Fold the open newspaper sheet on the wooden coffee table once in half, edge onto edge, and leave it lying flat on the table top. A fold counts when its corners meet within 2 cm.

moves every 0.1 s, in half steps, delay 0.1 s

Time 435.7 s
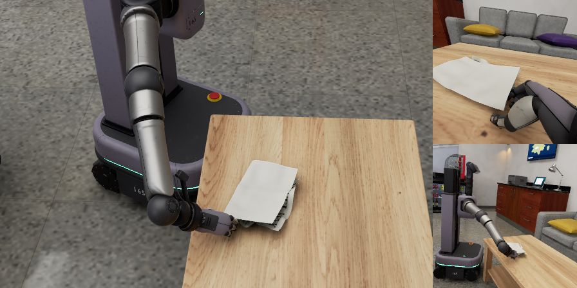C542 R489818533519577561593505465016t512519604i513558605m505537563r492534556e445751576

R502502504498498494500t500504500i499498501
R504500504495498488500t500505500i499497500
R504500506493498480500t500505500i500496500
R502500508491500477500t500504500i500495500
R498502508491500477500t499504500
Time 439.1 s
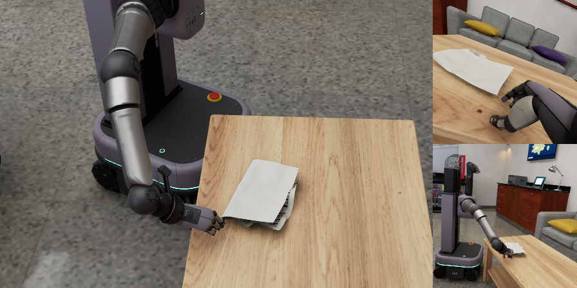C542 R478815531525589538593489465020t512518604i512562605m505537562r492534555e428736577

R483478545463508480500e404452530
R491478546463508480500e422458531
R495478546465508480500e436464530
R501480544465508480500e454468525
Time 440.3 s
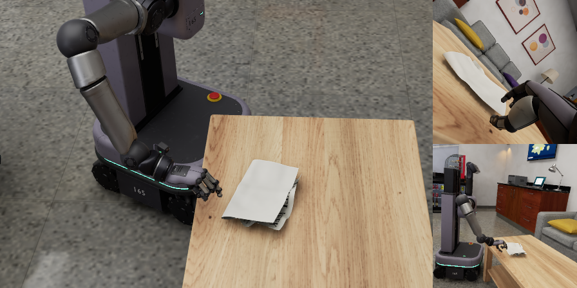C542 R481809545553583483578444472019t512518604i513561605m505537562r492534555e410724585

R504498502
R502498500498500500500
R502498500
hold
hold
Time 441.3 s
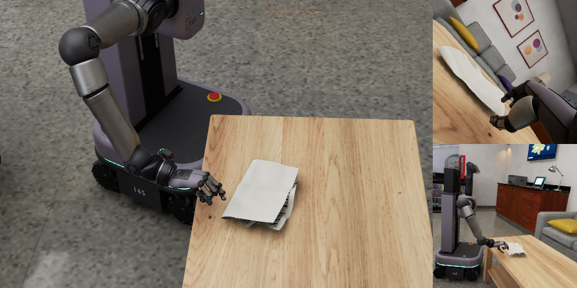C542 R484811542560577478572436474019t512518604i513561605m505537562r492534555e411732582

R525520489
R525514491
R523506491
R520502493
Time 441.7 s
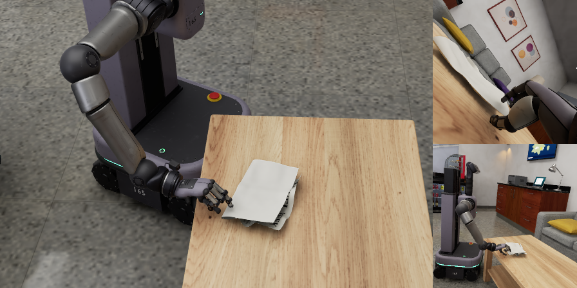C542 R488815540565572476567431475019t512518604i513561605m505537562r492534555e409741582

R516500493e498516500
hold
hold
hold
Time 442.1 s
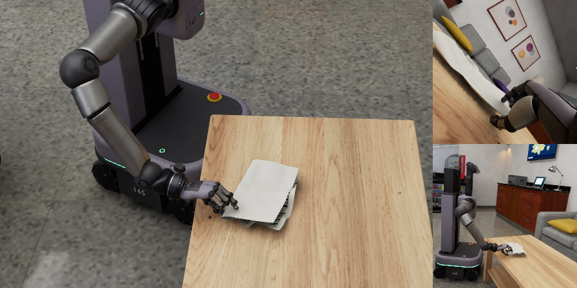C542 R490815539565572476567431475018t512518604i513561605m505537562r492534555e409743582

hold
R504500502505500512500t500503500i500496500
R506504502510500527500t500504500i500495500
R506504500514500539500i500495500
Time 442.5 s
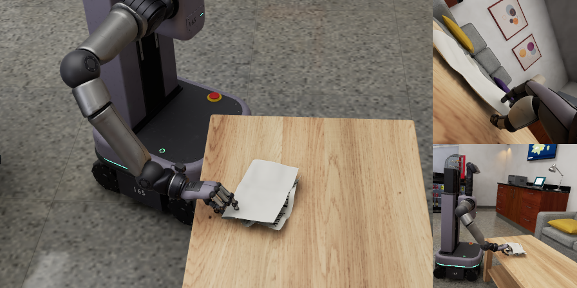C542 R491815539561576477571435473015t512520604i513558605m505537562r492534555e410740582

R506504498515500545500t500504500i500495500
R508504498517500547500t500504500i500496500e551436491
R510504499517500547500t500499500i500499500
R510504499517500547500t501504499i501495498
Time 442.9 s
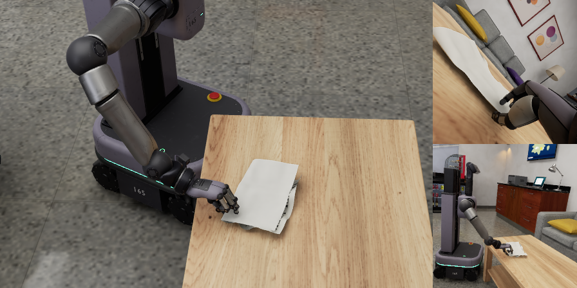C542 R491817539539591485585458468008t512525604i513554605m505537562r492534555e417730580

R508504498517500547500t501508498i501490497m500500498r500500497
R506504496517500547500t501510498i502489497m500500497
R508502496517500545500i501492498
R508502498517500545500m500500497r500500498
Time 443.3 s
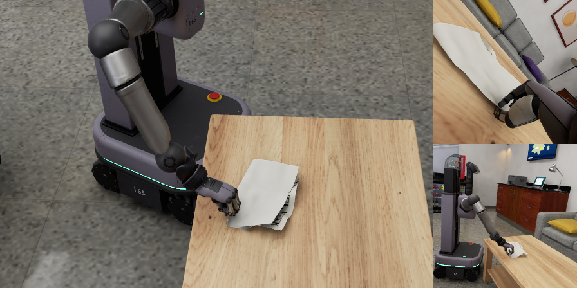C542 R491818539514599495593485466000t513531603i514546603m506537559r492534553e434719581

R508502500515500543500r500500498
R508500502512500533500t500502500i500498500m500500497r500500498
R506500502t499500500i500500501r500500498
Rt500499500i500502501m500500498r500501498
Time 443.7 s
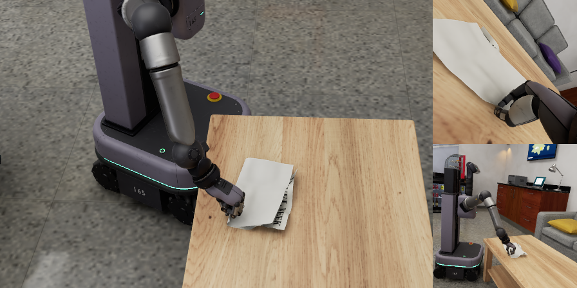C542 R492818539495600502594506465000t513531603i514545604m506537556r492534550e455714585

Rm499500500r500501500
Rm500500501
Rt499499501i499502501m500500502r500500502
Rm500499503r500499502
Ri499502501r500499502
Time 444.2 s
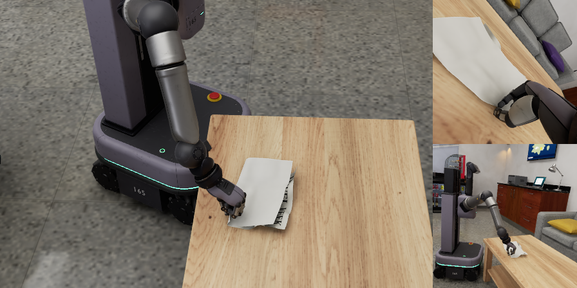C542 R492818539494600503594507465000t512529604i514546604m505537558r492534551e456714585

Rm500500502r500499502
Rm500500502
hold
R500498500t500499500i499503501r500500501
R498496502t500492501i499511502m500500501r500500502
R494490502t500483500i499521501m500500502
R492482502t500481500i499522501r500500502
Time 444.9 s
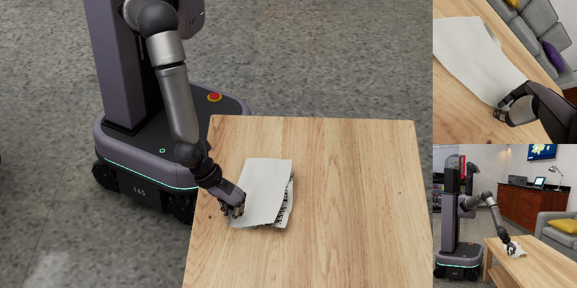C542 R492818539494600503594507465006t512525605i513551605m505536561r492534554e456713585

R488476503498500496500i500519499
R488468503495498488500i500509499
R484462507491498477500i500502500e420480495
R479456513488496467500i500499500
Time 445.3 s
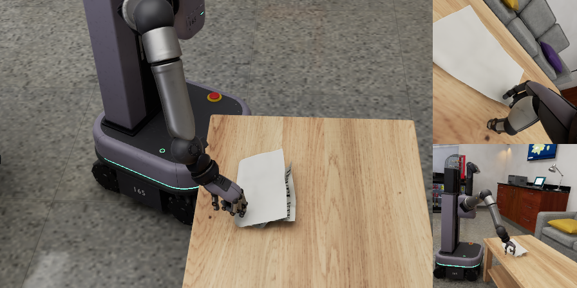C542 R490814539498600501594503466033t512509605i513572605m505536562r492534556e449710585

R477454523486494461500
R476456533487494457500
R476462541487492457500e381508511
R477468547486494459500e415504515
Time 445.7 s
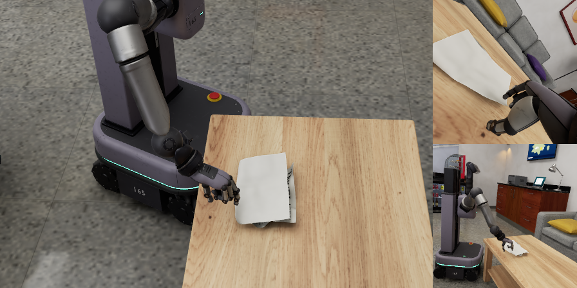C542 R487807542519598494593480469033t512508605i513571605m505536562r492534556e427710586

R479474545488494465500e449498513
R482480537490496473500e471496510
R486486525493498482500e488498505
hold
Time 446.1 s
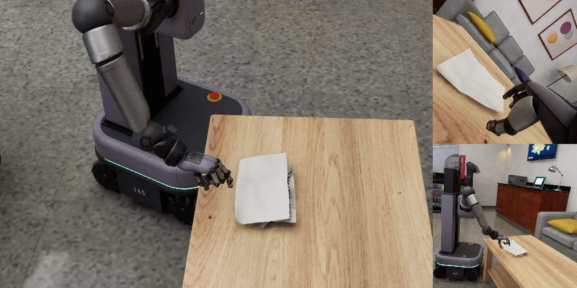C542 R484802549539591488588460474033t512508605i513571605m505536562r492534556e420709588

hold
hold
hold
R504486500t501503500i500496500e516486503
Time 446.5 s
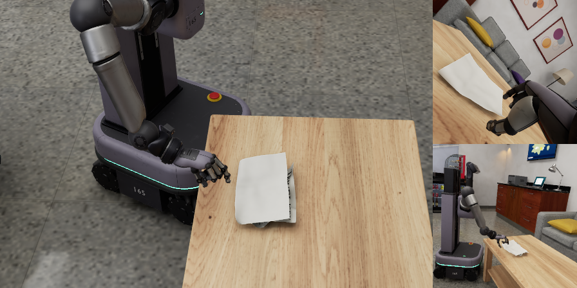C542 R483802550540591488587458474033t512508605i513571605m505536562r492534556e420709588

R510470501t501511500i500489500e533468510
R520446499t500504500i500496500r500500499e557448521
R526432500i500498500r499500500e572438530
R530424498t500504500i500496500e576436539
